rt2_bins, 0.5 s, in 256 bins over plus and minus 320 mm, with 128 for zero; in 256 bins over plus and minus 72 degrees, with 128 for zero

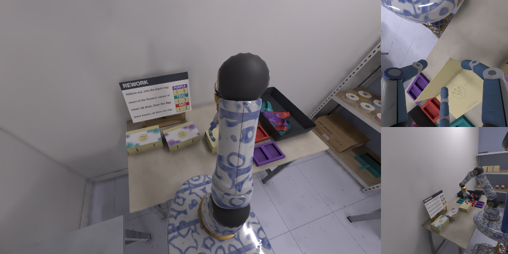R 343 -140 187, -43 2 -90, 90 11 -43, 76, tips 0 -46 147, 39 23 146, -39 23 147. Base. Camera 12 130 774, 60 -18 -78, -29 -96 0

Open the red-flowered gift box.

0 146 94 121 151 130 66 112 128 128 128 128 128 128 128 128 128 128 128 128
